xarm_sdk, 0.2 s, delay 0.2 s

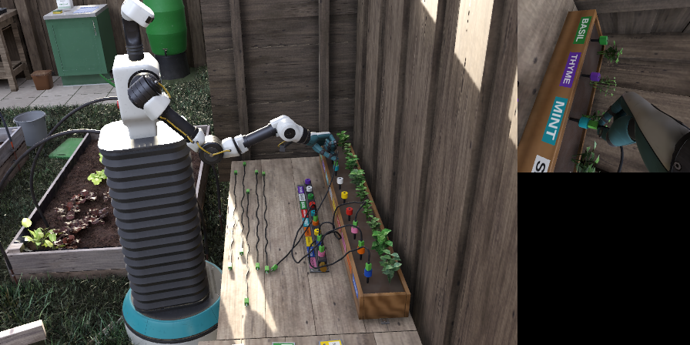R 695 -309 154, 55 -55 -62, 72 69 2, 0, tips 12 39 124, 16 55 126, 6 45 63, -10 42 56, -22 42 51. Base. Camera 118 -2049 1066, 14 87 -47, 98 -19 -6
arm.set_servo_cartesian([695.1, -308.7, 153.6, 177.7, 51.3, 132.2])
arm.set_gripper_position(0)
arm.move_thumb(11.8, 39.3, 124.0)
arm.move_index(16.4, 54.9, 126.3)
arm.move_middle(6.3, 44.9, 63.0)
arm.move_ring(-9.9, 42.4, 56.2)
arm.move_little(-22.0, 41.6, 51.2)
base.move(0.0, 0.0, 0.0)

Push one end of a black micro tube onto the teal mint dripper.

arm.set_servo_cartesian([698.9, -310.4, 160.7, 179.7, 50.1, 133.6])
arm.set_gripper_position(1)
arm.move_thumb(16.8, 59.4, 116.4)
arm.move_index(20.3, 32.1, 116.6)
arm.move_ring(-10.0, 42.1, 56.2)
arm.move_little(-21.5, 41.2, 51.6)
base.move(0.0, -0.1, 0.0)
